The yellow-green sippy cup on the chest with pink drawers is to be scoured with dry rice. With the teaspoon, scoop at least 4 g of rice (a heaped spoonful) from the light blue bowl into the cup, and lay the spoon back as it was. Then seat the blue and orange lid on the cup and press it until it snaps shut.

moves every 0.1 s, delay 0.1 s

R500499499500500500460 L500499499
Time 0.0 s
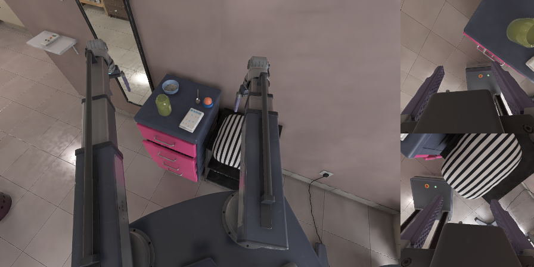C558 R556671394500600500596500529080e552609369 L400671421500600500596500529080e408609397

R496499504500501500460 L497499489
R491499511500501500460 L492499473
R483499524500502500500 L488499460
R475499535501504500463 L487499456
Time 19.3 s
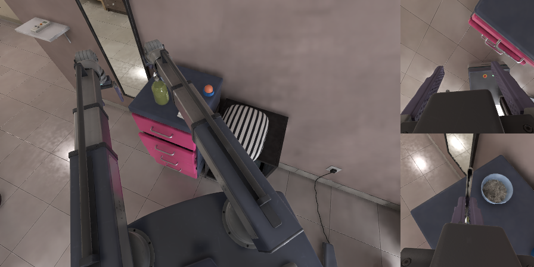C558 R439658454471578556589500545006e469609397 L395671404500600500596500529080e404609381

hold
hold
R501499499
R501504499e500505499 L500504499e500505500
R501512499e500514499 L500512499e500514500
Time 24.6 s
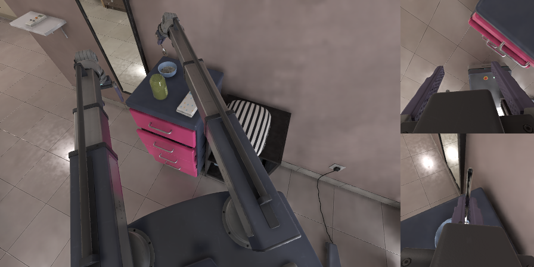C558 R445657505461577551580500560006e477609449 L395672404500600500596500529080e404609380

hold
R500500499 L501501499
R500506499e500508500 L501506499e500508500
R500514499e500516500 L500514499e500516500
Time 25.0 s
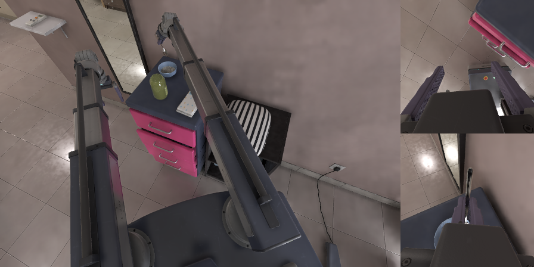C558 R445657505461577551580500560006e477608449 L395672404500600500596500529080e404608381

R500522499e499521502 L500522499e500521500
R500528500e498524503 L500528499e500524500
R501529499e498524503 L501529499e500524500
R501528499e498524502 L501529499e500524500
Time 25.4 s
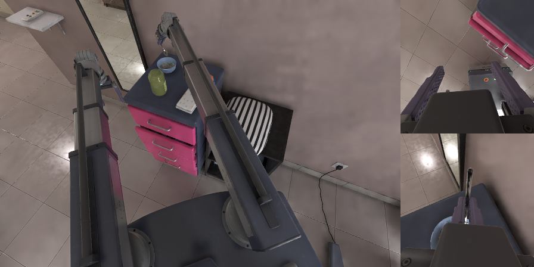C558 R445657506462577551580500560006e477607450 L395672404500600500596500529080e404607381

R501525498e500524500 L500528499e500524500
R500525499e499523500 L500528499e500523500
R500524499e500523500 L500527499e500523500
R500520499e501523498 L501523499e500523500
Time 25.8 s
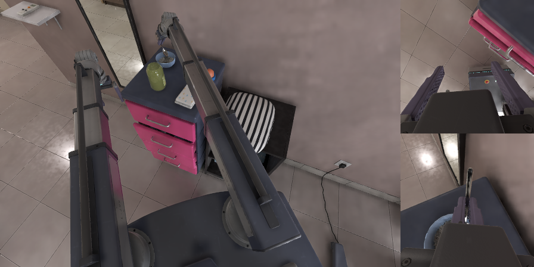C558 R445658506462578550580500560006e477607450 L395672404500600500596500529080e404607381

R501512499e502516498 L500514499e500516500
R501503499 L500504499
R501497499500500500500
hold
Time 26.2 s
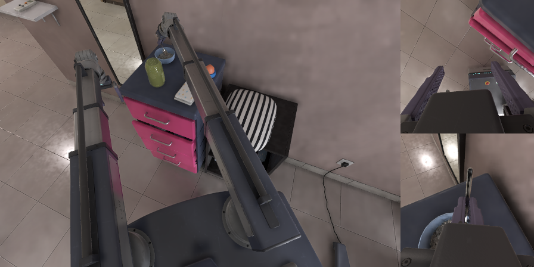C558 R445657505461577551580500560006e477609449 L395672404500600500596500529080e404609381

hold
hold
hold
R501500498499500499500
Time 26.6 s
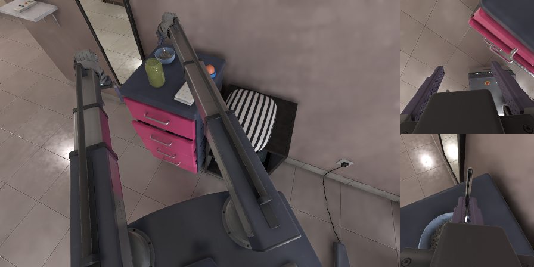C558 R445657505461577551580500560006e477609449 L395672404500600500596500529080e404609381

R503503496498500498500
R504504495497500497500
R505504493496500497500
R506502492
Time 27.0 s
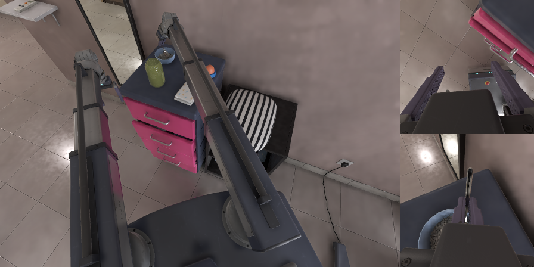C558 R446659504464579549580500560006e477609450 L395672404500600500596500529080e404609381

R507500490
R507498490
R507498490
R507498491
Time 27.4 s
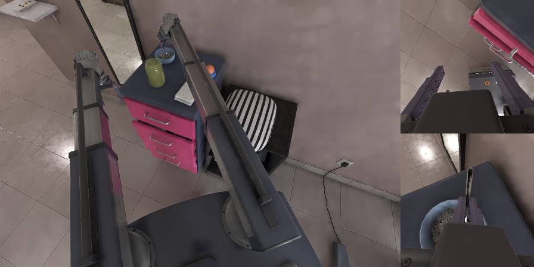C558 R449659501464580548580500560006e478609447 L395672404500600500596500529080e404609381

R507498492
R506497492501500501500
R506495491502500502500
R507493491503500502500
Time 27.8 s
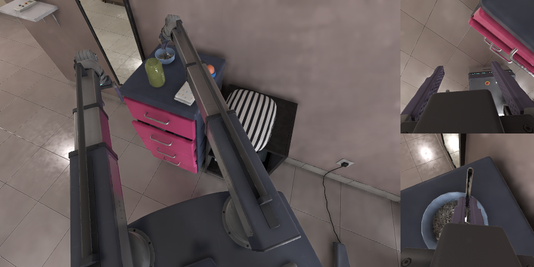C558 R451659498464580548580500560006e481609444 L395672404500600500596500529080e404609381

R506492491503500503500
R505493493503500502500
R503495496502500501500
R499497500
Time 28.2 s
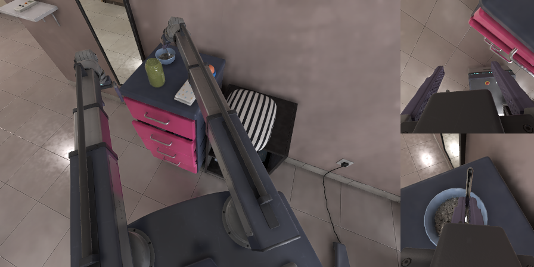C558 R453657495461577551580500560006e484609439 L395672404500600500596500529080e404609381

R496499504
R494501506498500499500
R494503507497500498500
R495503506497500498500
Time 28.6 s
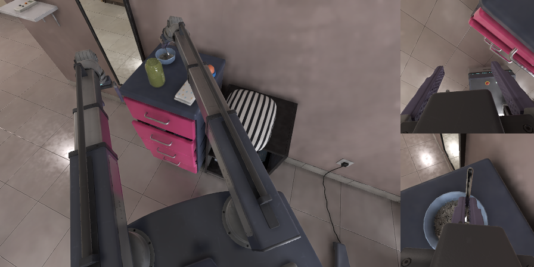C558 R452657497462577551580500560006e483609440 L395672404500600500596500529080e404609381

R497502504498500498500
hold
R500499500
hold
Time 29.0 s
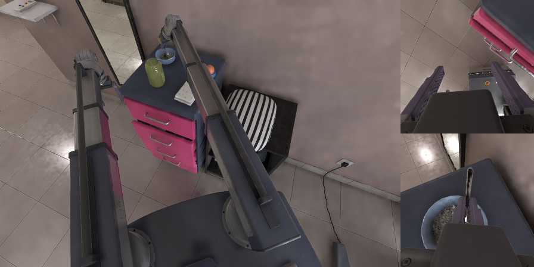C558 R450659499464579549580500560006e481609444 L395672404500600500596500529080e404609381

hold
hold
hold
R500497499 L501498499
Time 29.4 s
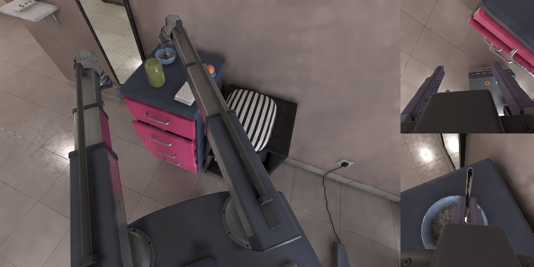C558 R450659499464579549580500560006e481609444 L395672404500600500596500529080e404609381

R500493499e500495500 L501494499e500495500
R500487499e500488500 L501487499e500488500
R501479499e500481500 L500479499e500481500
R501473499e501477498 L500473499e500477500
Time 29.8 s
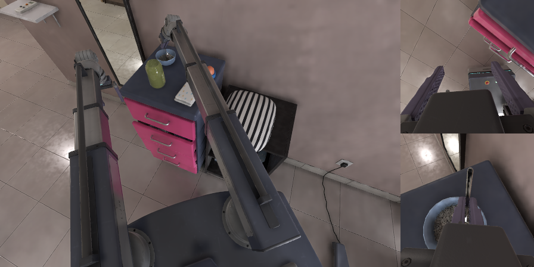C558 R450659499464579549580500560006e481610444 L395672404500600500596500529080e404610380

R501468499e502476496 L500468499e500476500
R500469499e502476497 L500469499e500476500
R500469499e501476498 L500468499e500476500
R500470499e501477498 L500468499e500477500
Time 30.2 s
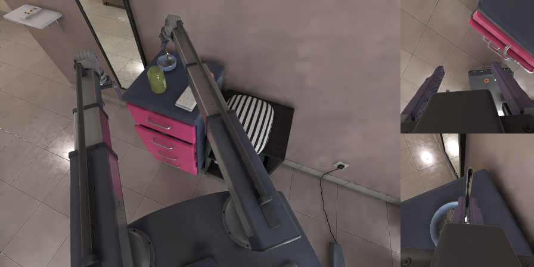C558 R450658499463578550580500560006e481610443 L395672404500600500596500529080e404610381

R501471499e500477499 L501469499e500477500
R501472499e500477500 L501469499e500477500
R501471499e501476499 L501468499e500476500
R500471499e500477499 L500468499e500477500
